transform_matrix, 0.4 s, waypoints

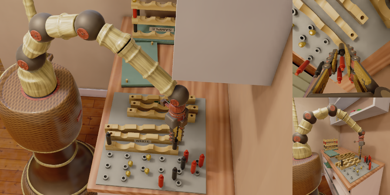R 702 -135 133, 1 0 -100, 59 81 1, 21. Base. Camera 780 -1079 1484, -14 64 -76, 98 21 -1
matrix: -0.811 0.585 0.007 0.702 0.585 0.811 0.005 -0.135 -0.003 0.008 -1.000 0.133; gripper: 0.021
base: 0.000 0.000 0.000

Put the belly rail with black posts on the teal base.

matrix: -0.857 0.515 0.005 0.698 0.515 0.857 0.005 -0.136 -0.002 0.007 -1.000 0.169; gripper: 0.042
